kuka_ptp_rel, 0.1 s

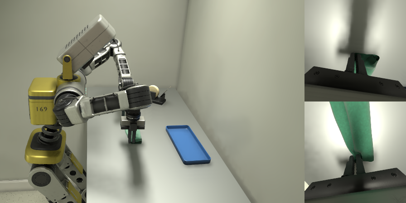R joints 116 23 -120 122 -79 62 1, 330 -68 13, 0 0 -100, 100 -2 0, 7. L joints 118 41 -125 131 -84 65 -9, 319 148 13, 0 0 -100, 100 -1 0, 7. Torso joints 368. Base. Camera 135 -1322 795, 20 89 -41, 98 -18 9

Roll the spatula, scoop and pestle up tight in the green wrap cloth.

R: PTP_REL {A1 0.02, A2 -0.26, A3 -0.02, A4 -0.25, A5 -0.07, A6 0.10, A7 0.03}
R: GRIP(4.1)
L: PTP_REL {A1 -0.07, A2 0.05, A3 0.00, A4 -0.31, A5 0.05, A6 0.03, A7 -0.34}
L: GRIP(3.1)
